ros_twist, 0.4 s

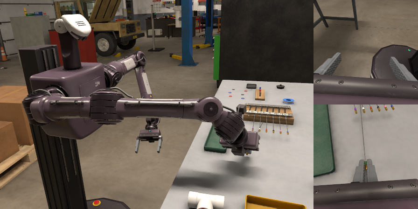R 754 -44 883, 25 67 -70, 97 -20 15, 5. L 264 230 654, 15 -87 -47, -99 -12 -10, 110. Camera 755 -873 1343, -34 88 -34, 94 34 -5

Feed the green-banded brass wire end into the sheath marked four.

right_twist: {linear: {x: -0.029, y: -0.013, z: 0.034}, angular: {x: -0.11, y: -0.23, z: 0.39}}
right_gripper: {position: 0.000}
left_twist: {linear: {x: 0.000, y: 0.000, z: 0.000}, angular: {x: 0.00, y: 0.00, z: 0.00}}
left_gripper: {position: 0.110}
